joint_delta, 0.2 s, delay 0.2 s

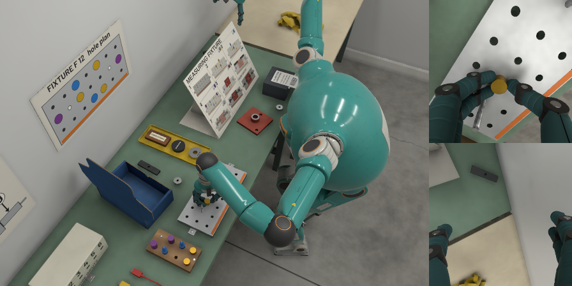R joints 77 123 -28 104 102 -94 53, 424 -515 257, 32 -26 -91, 73 -55 41, 126, tips 0 -75 146, 12 74 147, -12 74 147. L joints 81 92 -46 117 97 -92 61, 445 327 37, 2 0 -100, -98 -22 -1, 14, tips 0 16 146, 12 -14 147, -12 -15 147. Torso joints 387. Base. Camera 357 1015 1272, 5 -61 -79, -100 -8 -1

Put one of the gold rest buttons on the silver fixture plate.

L529503518491527463499511t500505500i500493500m500495500 B500500500
